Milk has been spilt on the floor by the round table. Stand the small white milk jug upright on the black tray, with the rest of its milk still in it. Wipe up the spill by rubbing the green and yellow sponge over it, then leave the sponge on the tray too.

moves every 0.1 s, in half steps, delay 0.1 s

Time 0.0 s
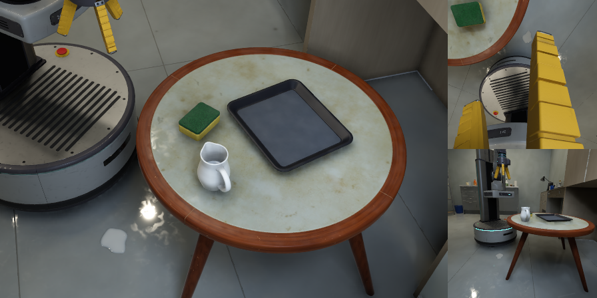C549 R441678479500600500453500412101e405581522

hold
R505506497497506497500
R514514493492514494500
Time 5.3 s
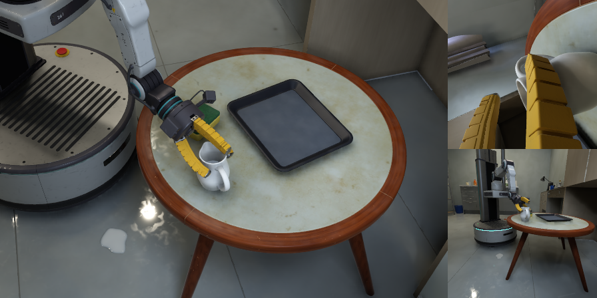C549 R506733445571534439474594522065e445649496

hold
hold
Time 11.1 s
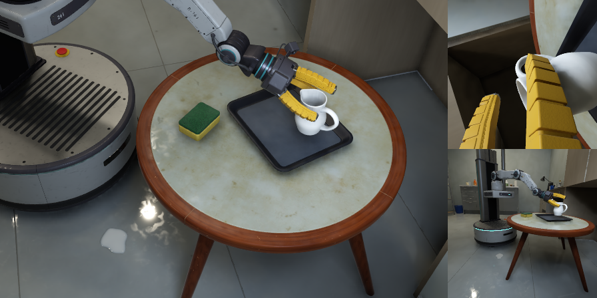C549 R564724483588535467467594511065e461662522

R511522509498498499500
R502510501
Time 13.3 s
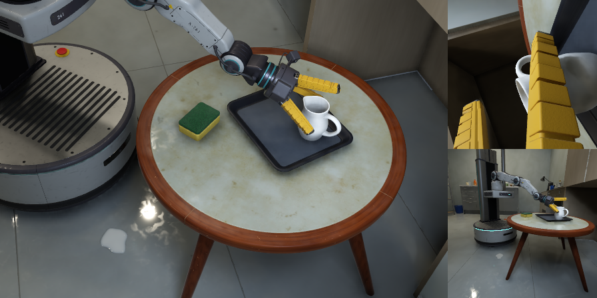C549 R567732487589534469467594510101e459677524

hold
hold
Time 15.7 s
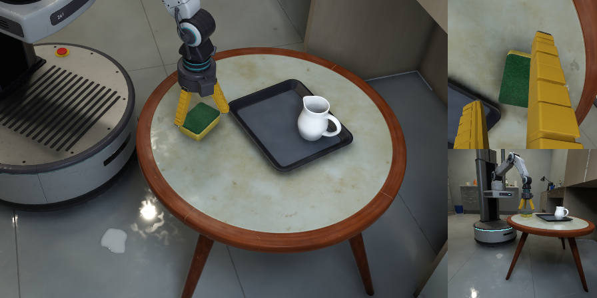C549 R490742492500600500401500510101e452630513

hold
R500510500500498500500
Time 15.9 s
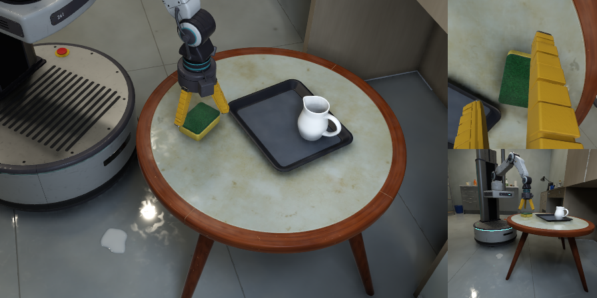C549 R490742492500600500401500510101e452631513

R500522500
R502536501
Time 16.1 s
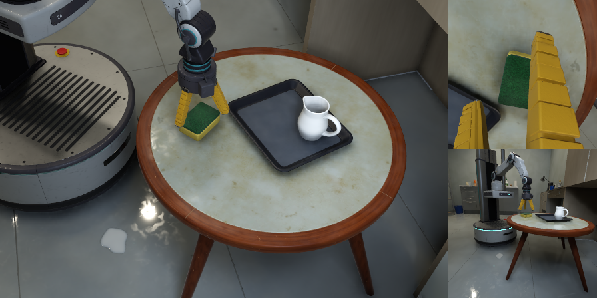C549 R490743492500600500400500510101e452631512

R502544501502500501491
R499542502
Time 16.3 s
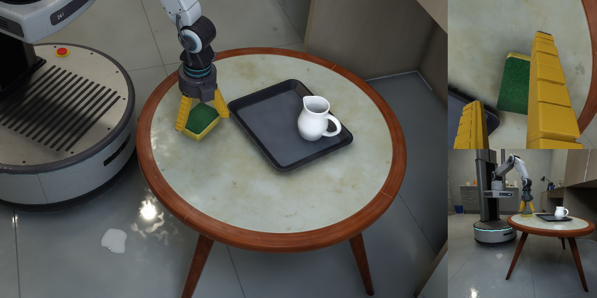C549 R491746492500600500400500509101e453634512

R500528500
R500514500
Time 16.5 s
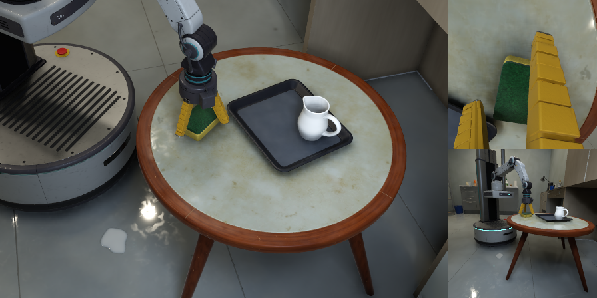C549 R491752492499600500400499509099e454639512

hold
hold
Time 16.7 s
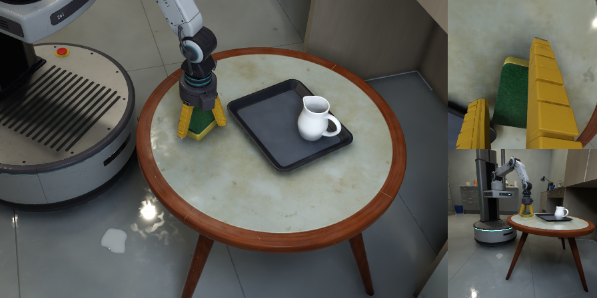C549 R491753492499600500400499509092e454640512

R498498499500500500460
R498498499500500500460
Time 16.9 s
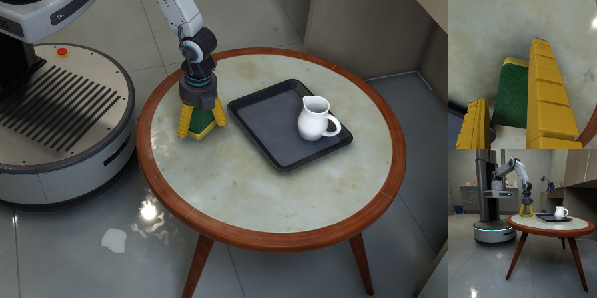C549 R491753492499600500400499509091e454640512

R500498500500500500460
hold
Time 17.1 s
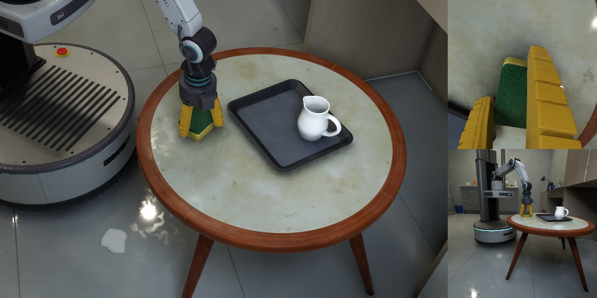C549 R491753492499600500400499509077e454640512

hold
hold
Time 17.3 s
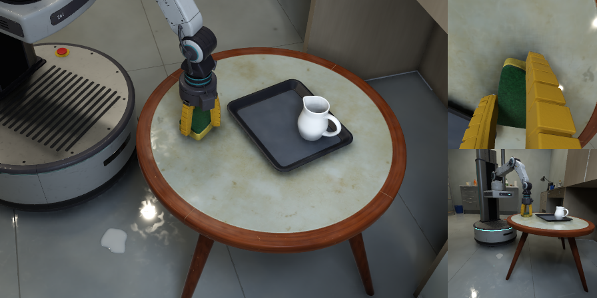C549 R491753492499600500400499509065e454640512

hold
hold
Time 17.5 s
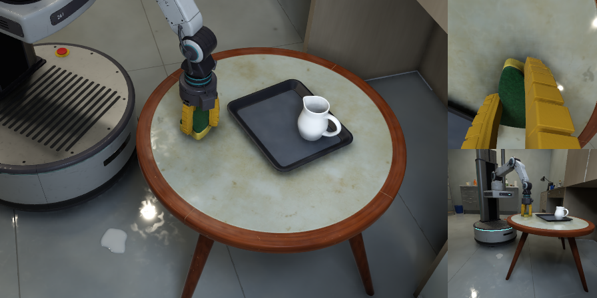C549 R491753492499600500400499509056e454640512

hold
hold
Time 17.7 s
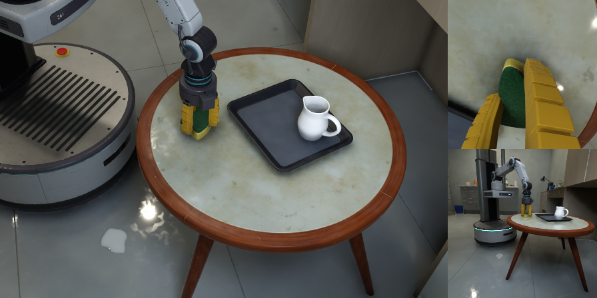C549 R491752492499600500400499509053e454640512

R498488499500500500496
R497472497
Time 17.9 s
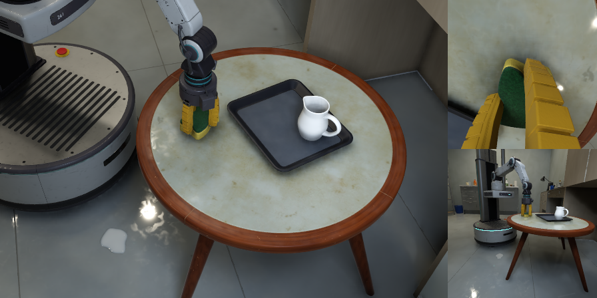C549 R491752492499600500400499509052e454640512

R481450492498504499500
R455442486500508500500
